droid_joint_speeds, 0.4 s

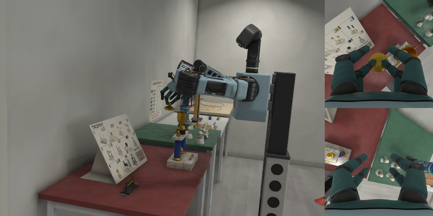R joints 49 76 -28 126 73 -99 107, 455 -345 364, 41 -11 -91, 33 -91 26, 48, tips 19 -32 131, 19 32 131, -19 33 131, -19 -33 131. L joints 94 37 -80 118 -104 72 -49, 475 0 374, 43 -39 -81, -67 -74 0, 38, tips 19 27 131, 19 -27 131, -19 -13 133, -19 13 133. Torso joints 730. Base. Camera 57 1757 587, 25 -96 -14, -96 -26 6

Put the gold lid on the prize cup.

[0.00, 0.00, 0.00, 0.00, 0.00, 0.00, 0.00, 0.56, 0.000, 0.000, 0.000, 0.000, 0.000, 0.000, 0.000, 0.000, 0.000, 0.000, 0.000, 0.000, -0.02, -0.50, -0.02, -0.14, -0.01, -0.08, -0.13, 0.66, 0.000, 0.000, 0.000, 0.000, 0.000, 0.000, 0.000, 0.000, 0.000, 0.000, 0.000, 0.000, 0.000, 0.000, 0.000, 0.000]
